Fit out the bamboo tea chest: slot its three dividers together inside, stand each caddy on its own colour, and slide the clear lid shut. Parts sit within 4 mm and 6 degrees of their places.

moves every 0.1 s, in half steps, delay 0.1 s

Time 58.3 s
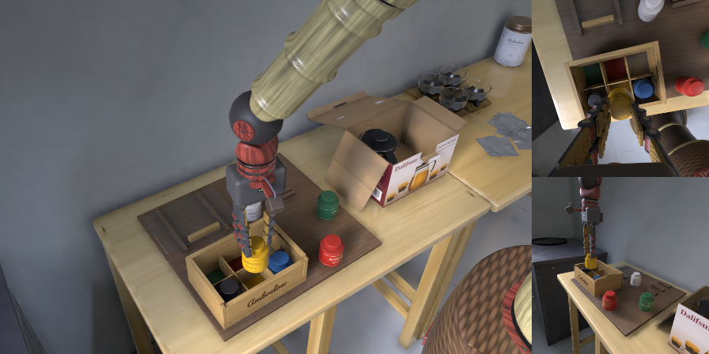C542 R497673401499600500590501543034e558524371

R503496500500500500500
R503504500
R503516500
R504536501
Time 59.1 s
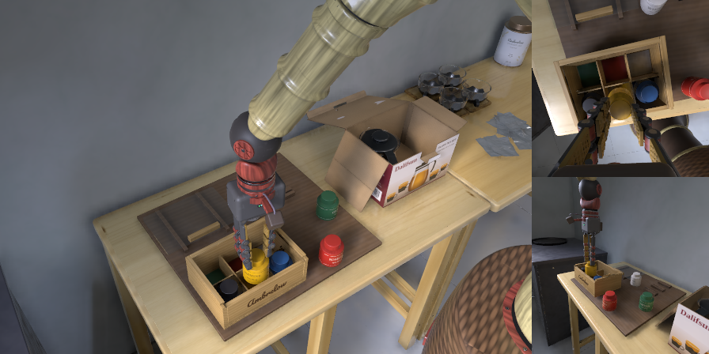C542 R497684401500600500590500543034e552530374

R504538498
R503526500
R503522500
R502514501
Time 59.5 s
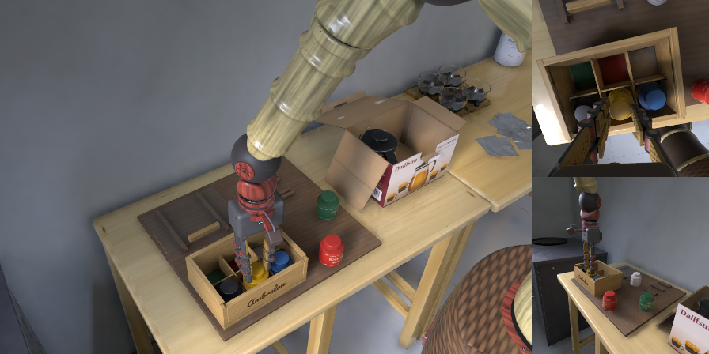C542 R497693401500600500590500543034e548535376

R502506501
hold
hold
R506500499498500499510
R506500499498500499504
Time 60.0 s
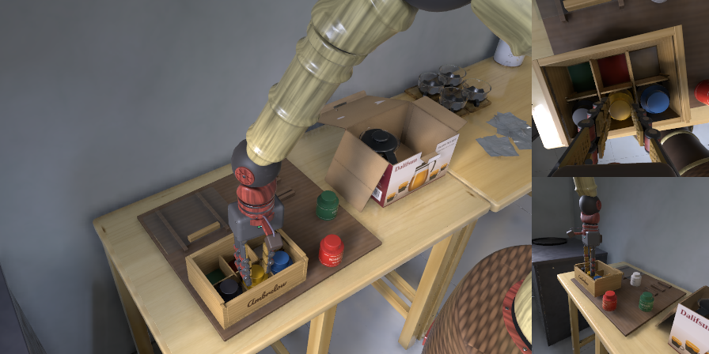C542 R497696401499600500590501543034e546537377

hold
hold
R503496500
hold
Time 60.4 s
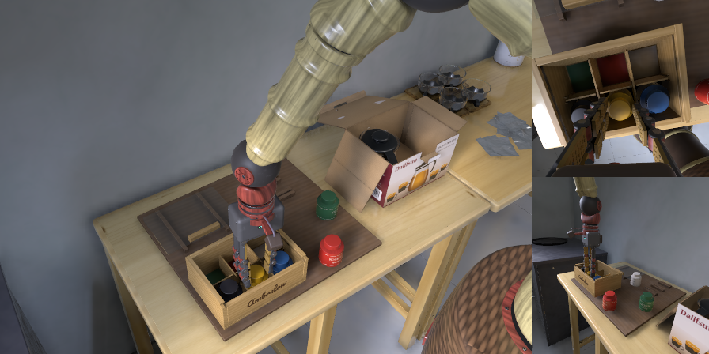C542 R497696401500600499590500543044e546537377

hold
hold
R502488501
R502472501
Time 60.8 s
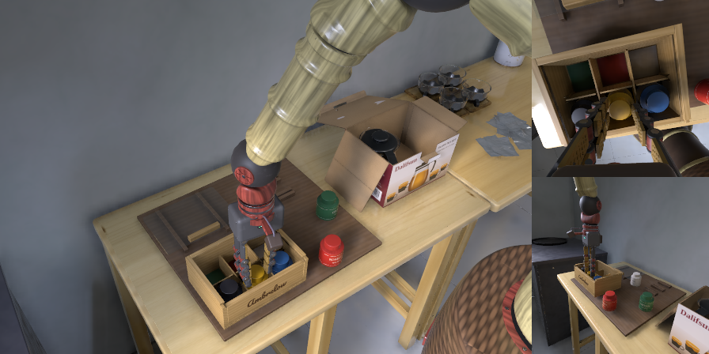C542 R497696401500600499590500543038e546537377

R514450508
R537432518502498501500
R565438534502496501500
R589468547500494500500
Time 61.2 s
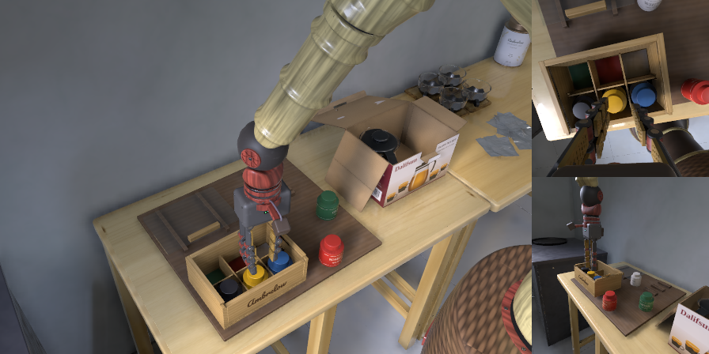C542 R501686403499600500590501544038e552531376

R605496557498494499500
R608508559498494499500
R605510557501494498500
R605514554501494498500
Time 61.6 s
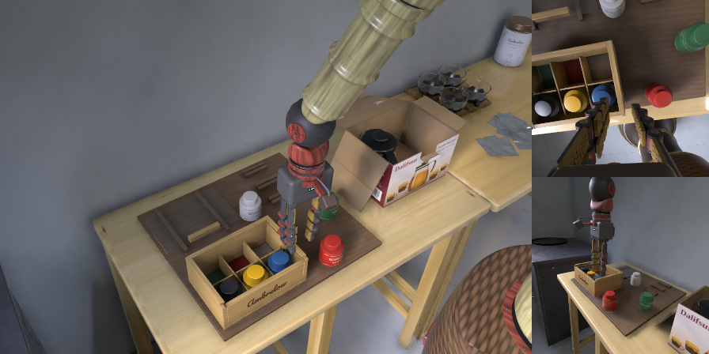C542 R521685414499600499588501547038e563526381

R589514547501494498500
R568514533
R538510519501498498500
R517504508
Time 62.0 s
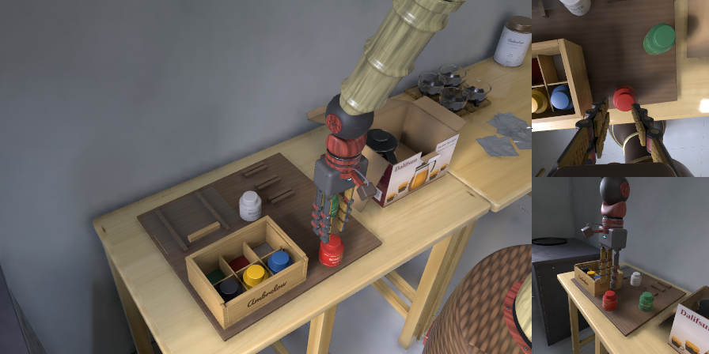C542 R537688423499600499586501550038e571526387

hold
hold
hold
hold
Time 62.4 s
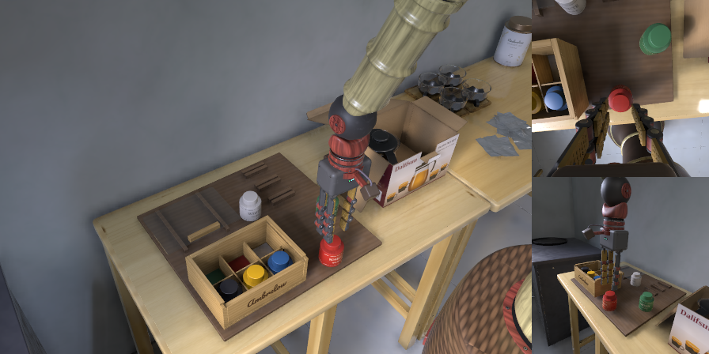C542 R538688423500600500586501550038e572527388

R503506500500500500508
R503516500
R503528500e478520523
R500532500
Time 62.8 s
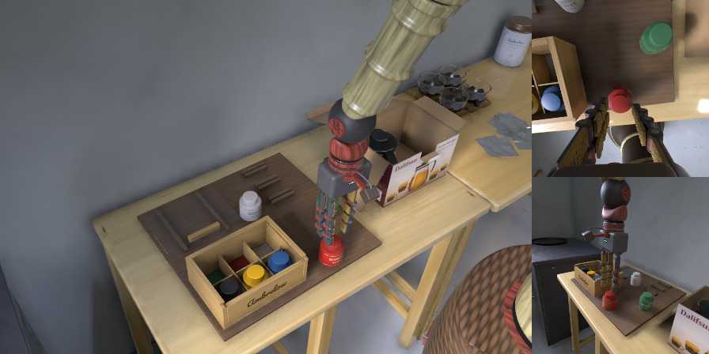C542 R538691423500600499586500550041e571528389

R500530500
R502524497
R503510500
hold
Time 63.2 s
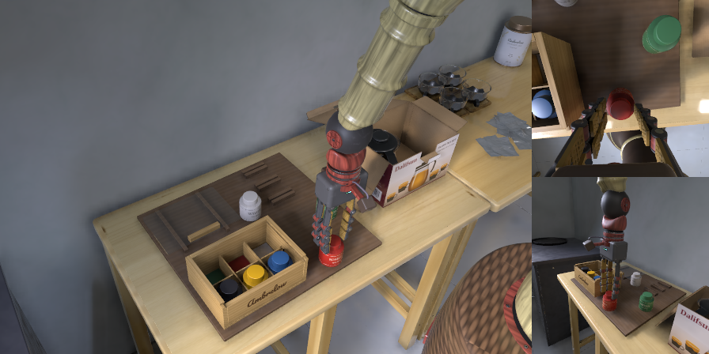C542 R538697423500600499586500550046e567532393

hold
hold
hold
R501496498500500500485
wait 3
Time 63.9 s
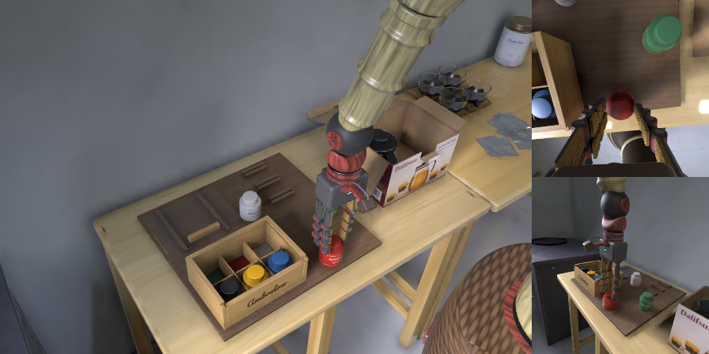C542 R538697423500600499586500550046e567532393

hold
hold
hold
hold
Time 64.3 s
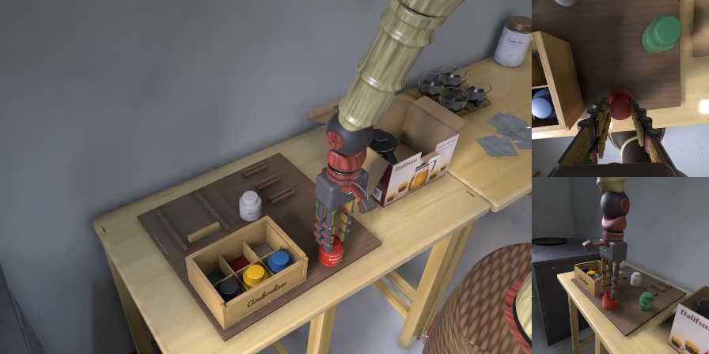C542 R538697423500600499586500550034e567532393

R503488500
R502472501502500501495
R496444499502498501500
R488414496500496500500
R468402493
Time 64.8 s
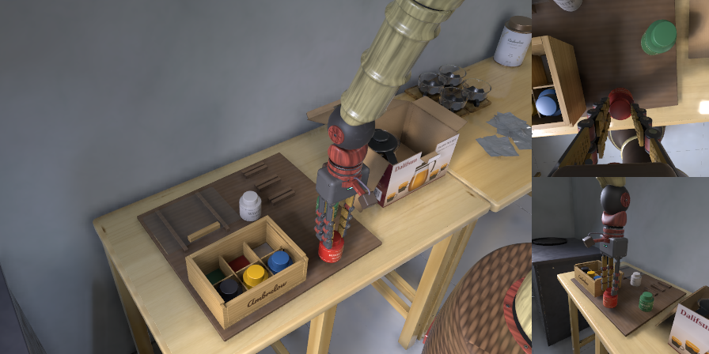C542 R538692423499600500586501551034e569528390

R441408488500496500500
R413434482498494499500
R394462481
R384484480499496502500
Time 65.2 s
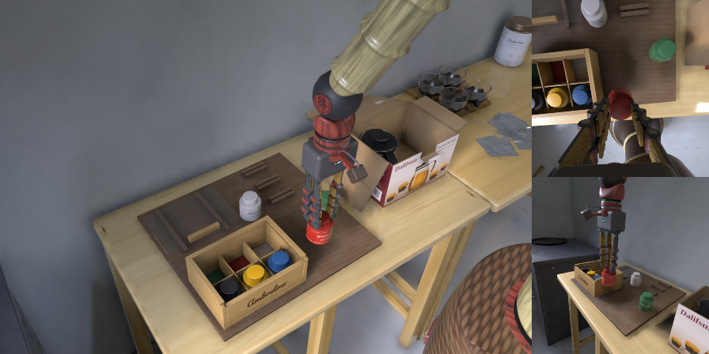C542 R527675421500600501584500554034e572520381

R384496478499496502500
R385498476499494502500
R388500476
R403498482500496503500
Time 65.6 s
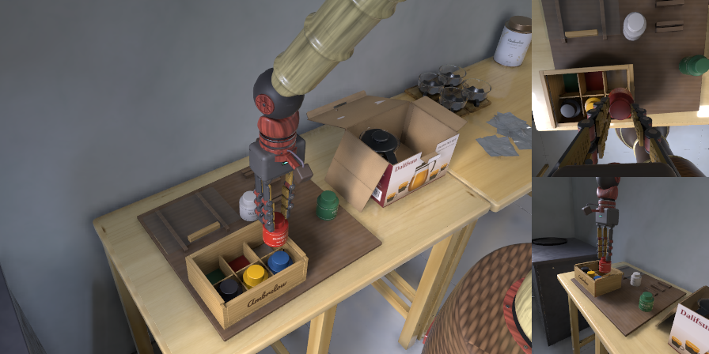C542 R504673417501600500583499556034e560524379

R431498488
R462498494
R488498496
hold
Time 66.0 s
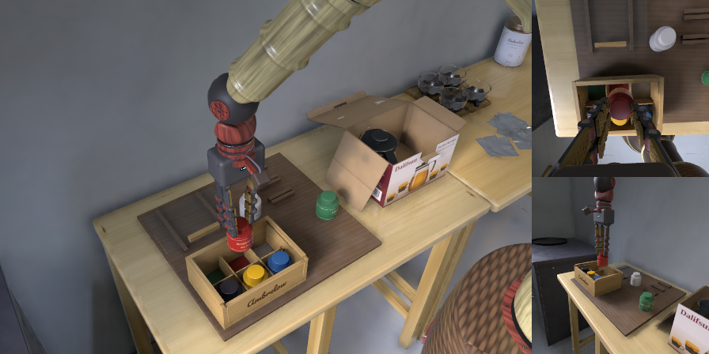C542 R488674414501600500582499558034e552528378

R503496500
hold
R502498501
R502510501
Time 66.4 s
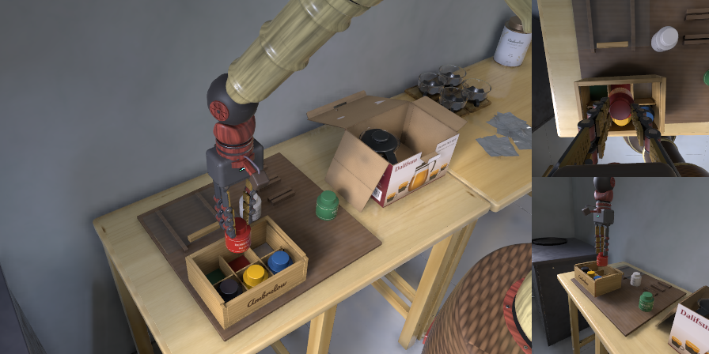C542 R488674414500600500582500558034e551528378

R503524502
R504546501
R503560500
R504564498
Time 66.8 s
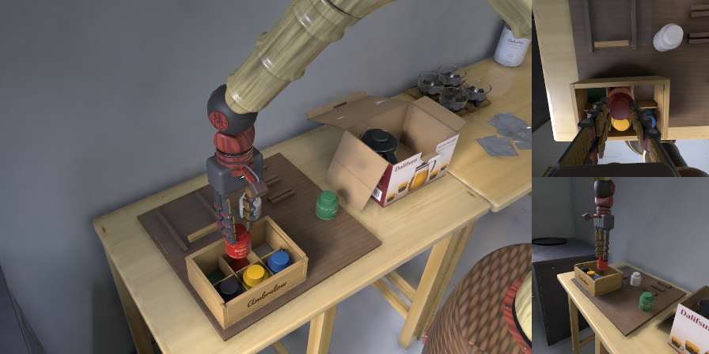C542 R488681414500600500582500558034e549531380

R503558500
R503544500
R503532500
R503522500
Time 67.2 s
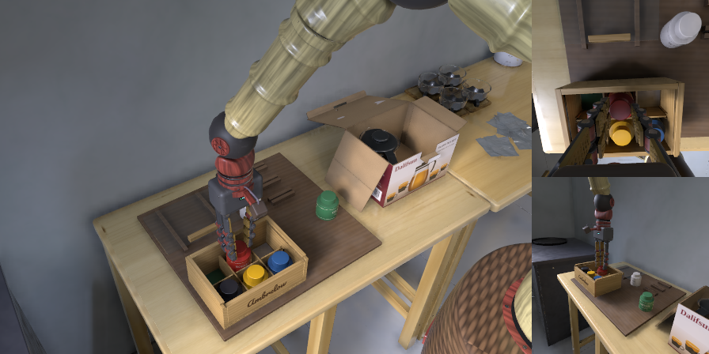C542 R488692414500600500582500558034e544539383

R504518501
R503510500
hold
hold
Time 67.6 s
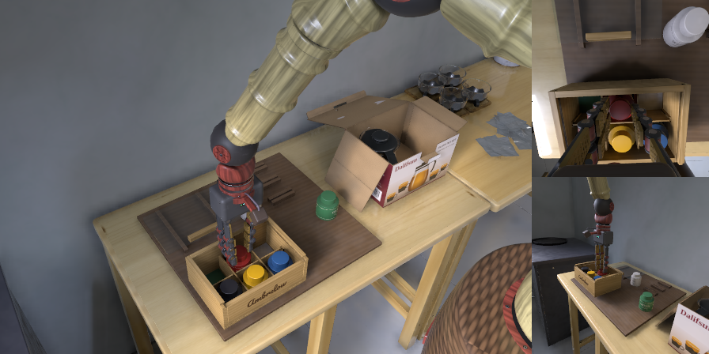C542 R488695414500600500582500558034e542541384

R503496500
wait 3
R503496500500500500510
R502496501500500500504
hold
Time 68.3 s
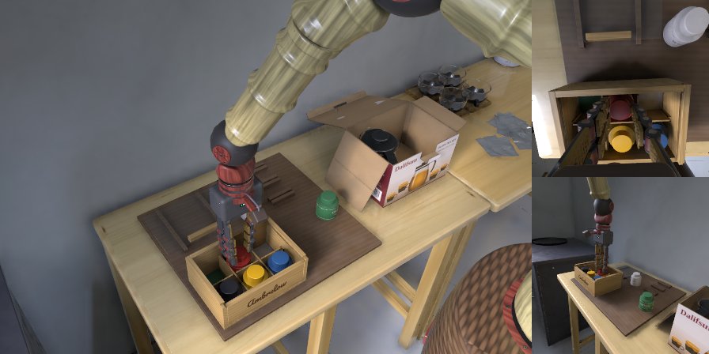C542 R488695414500600500582500558034e542541383

hold
hold
hold
R503492500
R503482500
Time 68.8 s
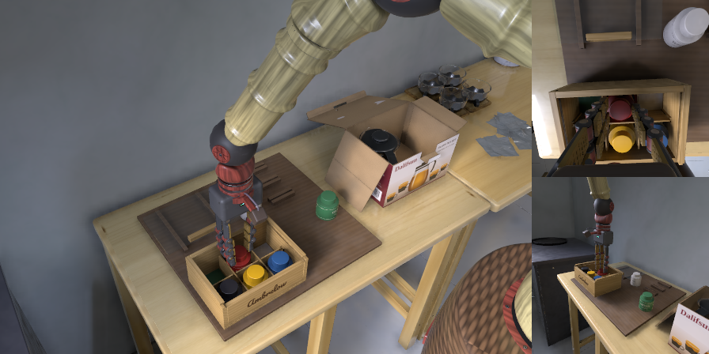C542 R487695414500600500582500558038e542541384

R503462502
R504434508499498502500
R506422525499492502500
R509438557500484500500
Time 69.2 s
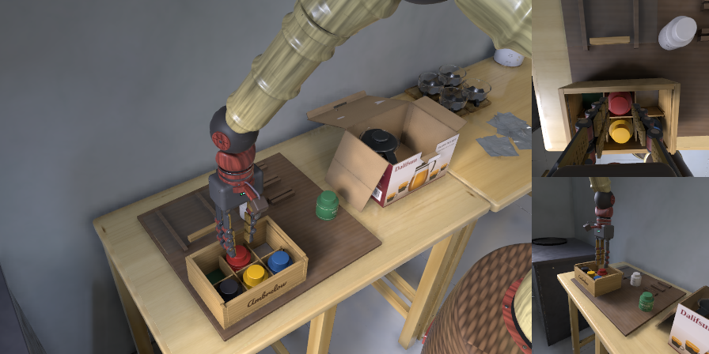C542 R488687415499600500581501558038e545537382

R514468588500478500500
R513492605500474500500
R515502606500474500500
R515504604500472500500
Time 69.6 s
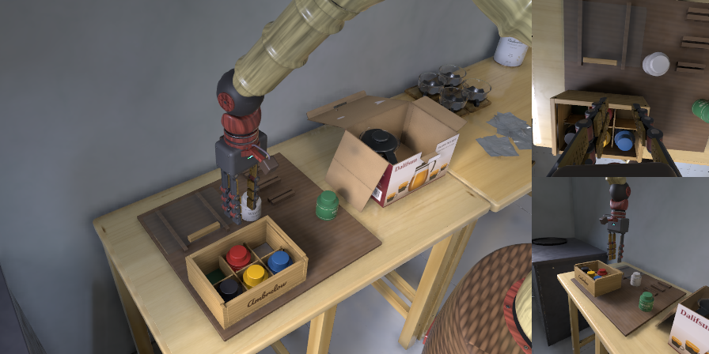C542 R490681432499600499571501570038e549535388

R515506599502474501500
R515516594503474500500
R514528578503480500500
R509530552503486500500
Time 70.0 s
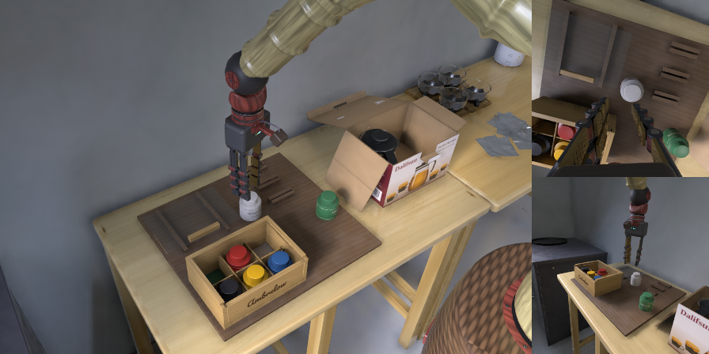C542 R492684452500600499557501582038e550542399

R505524524502492501500
R502510507
hold
hold
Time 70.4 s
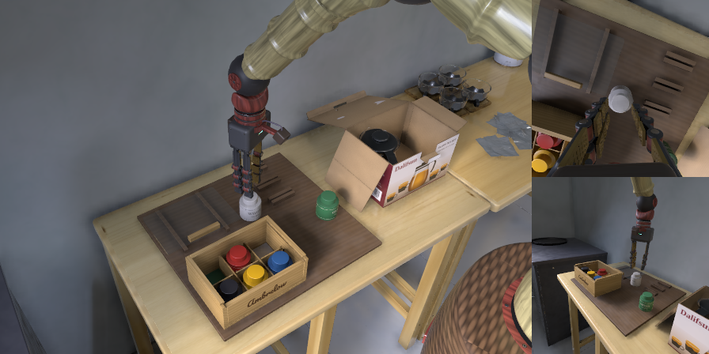C542 R493689457499600499553501585038e549547404

hold
R501506498500500500508
R501518498
R501528498
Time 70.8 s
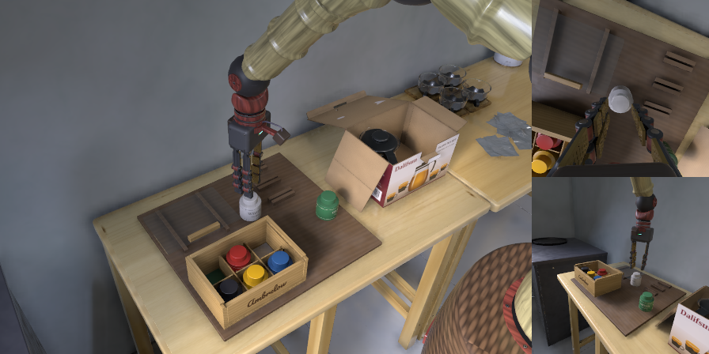C542 R493689457499600500553501585038e549547404

R501532498
R501528498
R501522498
R500508500
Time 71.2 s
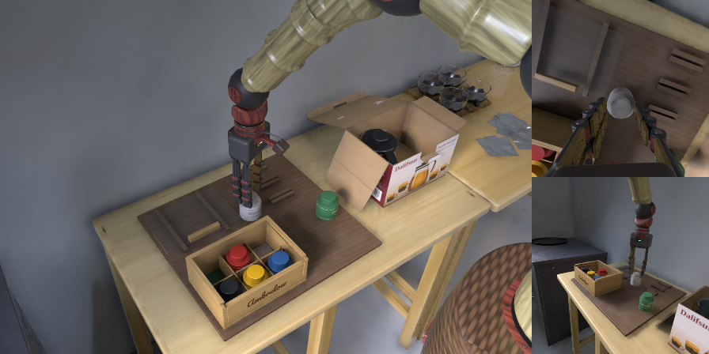C542 R493696457500600500553501585046e547551406

hold
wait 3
R503498500500500500485
hold
R503496500
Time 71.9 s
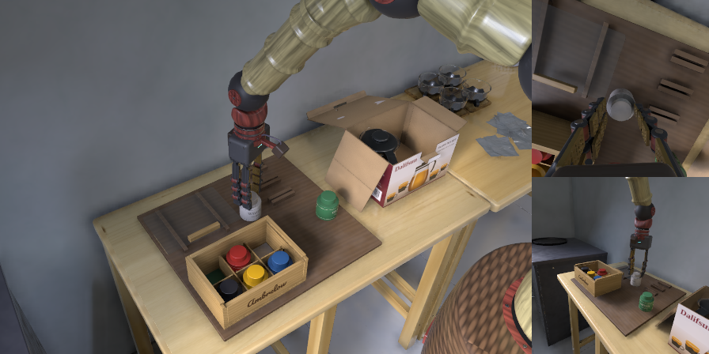C542 R492697457499600500553501585046e547552406

hold
hold
hold
R501488498
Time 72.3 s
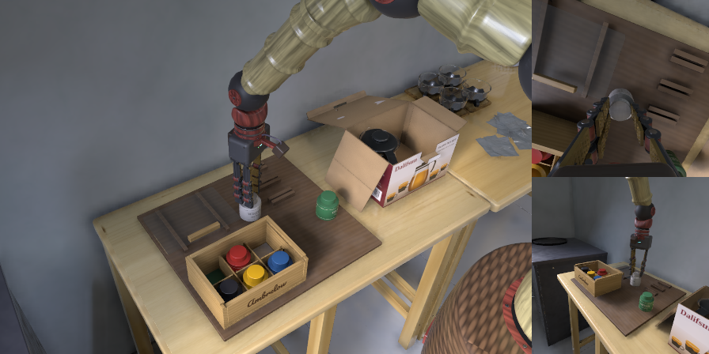C542 R493697457499600500553501585034e547552406

R501474498500498500495
R502448497500494500500
R504420491500488500500
R508404473500482500500
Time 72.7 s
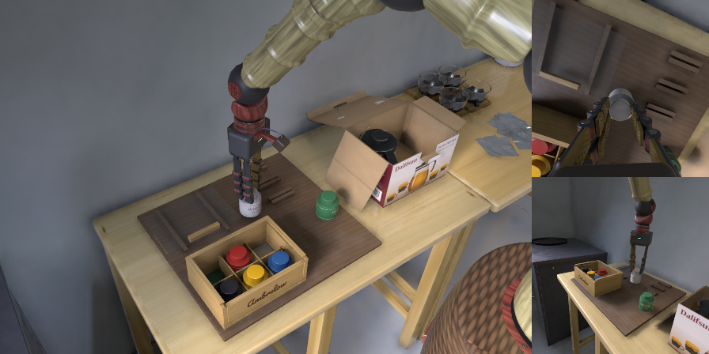C542 R493691456499600500551500586034e548549405

R513406447501476498500
R519428422501474498500
R523456402498472499500
R527480395498472499500
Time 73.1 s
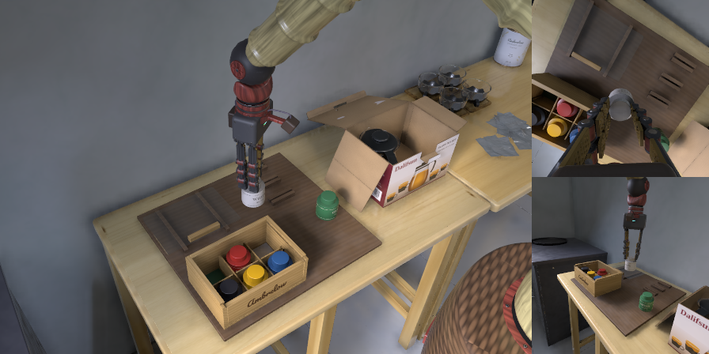C542 R495675445499600501536499593034e554535395

R525494396498474499500
R522498411498478499500
R517500435497484500500
R509498464497490500500
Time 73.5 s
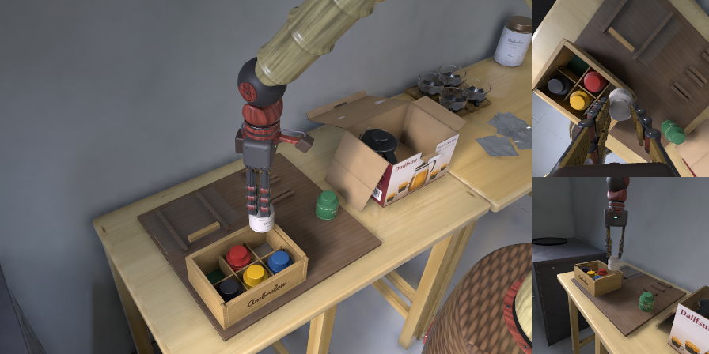C542 R500674425500600501519499598034e557528384

R507498488
hold
hold
hold
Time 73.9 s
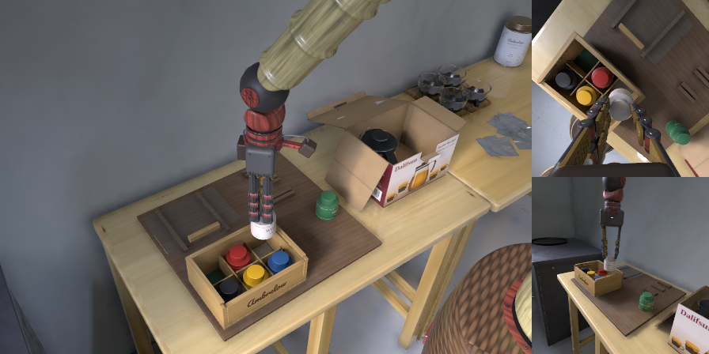C542 R500674423500600500517500599034e558527383

hold
hold
R504510501
R504526501
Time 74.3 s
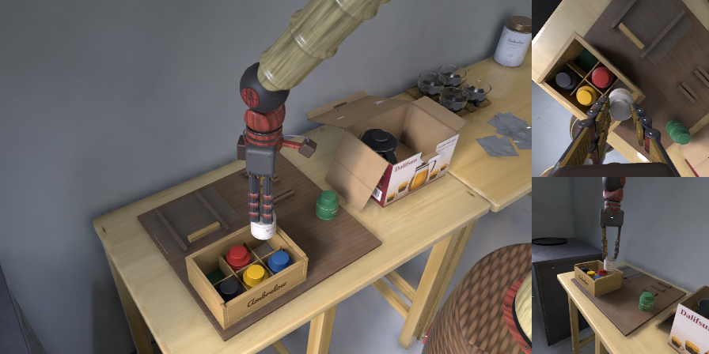C542 R500674423500600500517500599034e558526382

R504548501
R502560501502500501500
R503564500
R503556500
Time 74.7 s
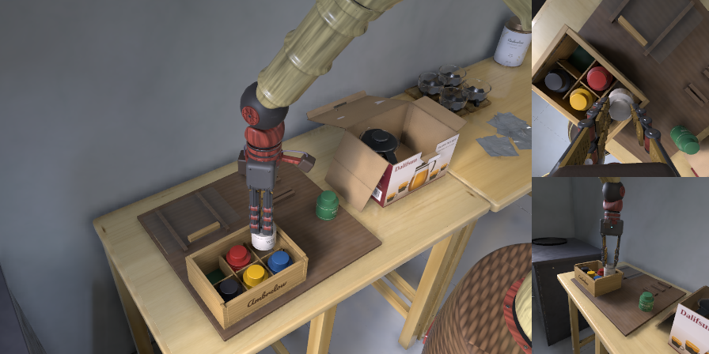C542 R500685423500600500517500599034e554532385

R503542500
R504530501
R503524500
R503520500
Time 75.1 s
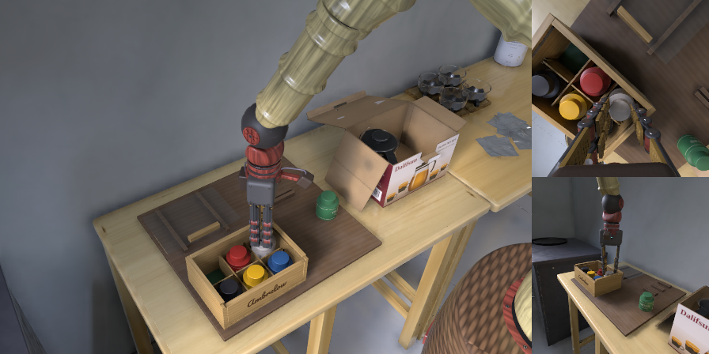C542 R501694423500600500517500599034e550538388

hold
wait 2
R503498500500500500510
R503498500500500500504
hold
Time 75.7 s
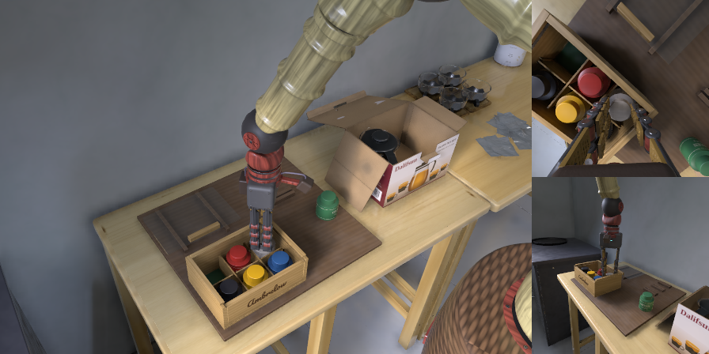C542 R500696423500600500517500599034e549539389

hold
R502488501
R502472501
R505444504
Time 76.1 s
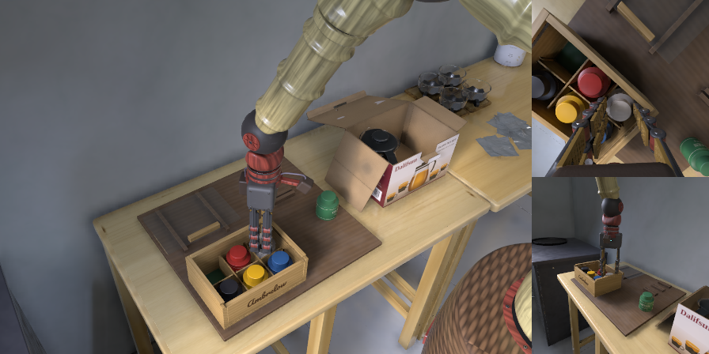C542 R500696423500600500517500599043e549539389

R512416507500496500500
R531416526500484500500
R561450551500466500500
R586488572498454499500
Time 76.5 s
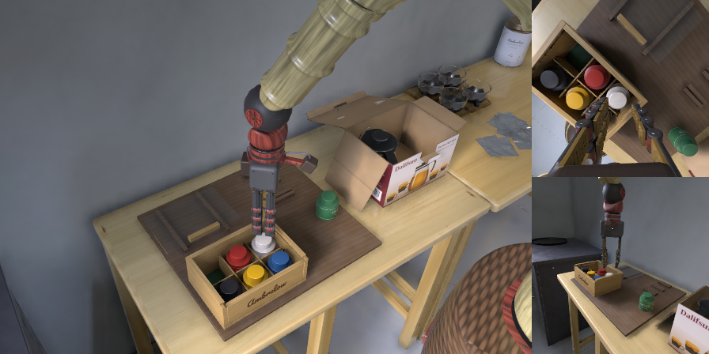C542 R502682425499600501512499599038e556531386

R594504581498448499500
R590506583500446500500
R591508579500446500500
R591514576501450498500
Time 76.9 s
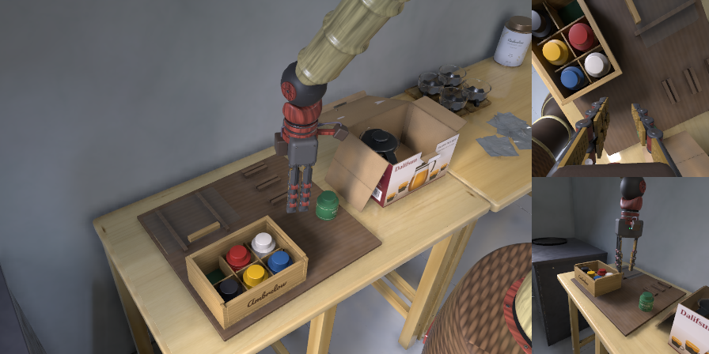C542 R519682440499600500479500598038e565529394

R586524572503452500500
R570528560503460500500
R550526543503472500500
R528514523501484498500
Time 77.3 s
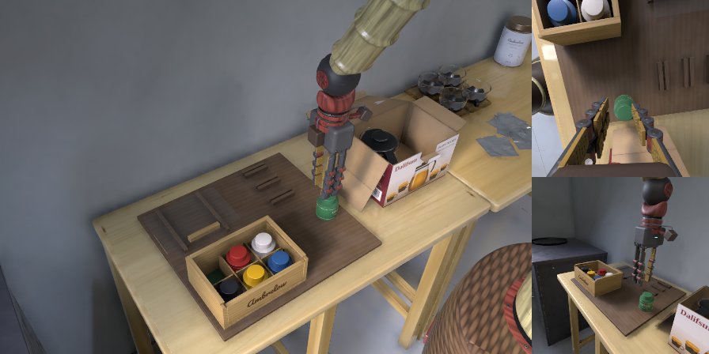C542 R536686454499600499448500586038e572533403

R511506508501492498500
hold
hold
hold
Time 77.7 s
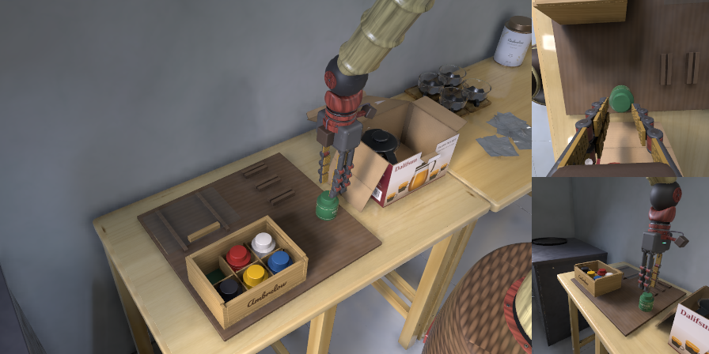C542 R539688458500600500442500582038e573534406

hold
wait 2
R501496496
hold
hold
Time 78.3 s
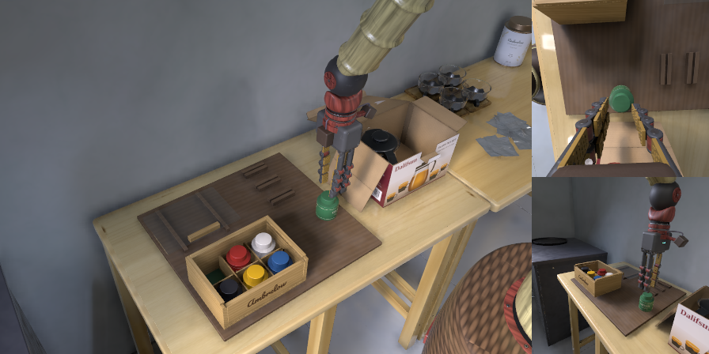C542 R539688457500600500442500582038e573534406

hold
R500506500500500500508
R500518503
R500530503
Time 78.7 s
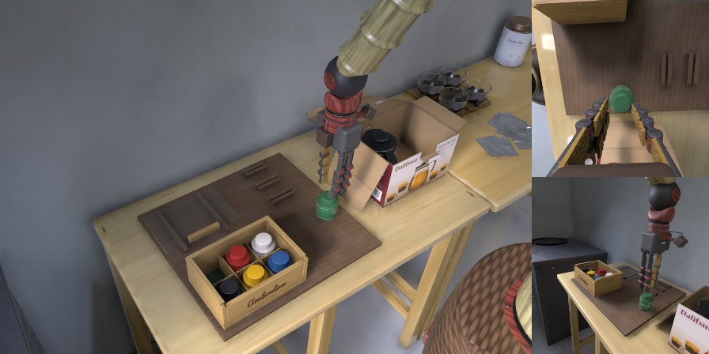C542 R539689457500600500442500582038e573534406

R500532503
R501530498
R502520497
R501510496
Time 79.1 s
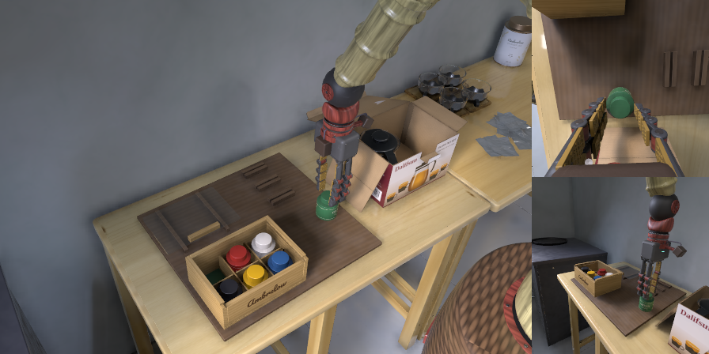C542 R539696458500600500442500582046e571539409

hold
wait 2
R501496498500500500485
hold
hold
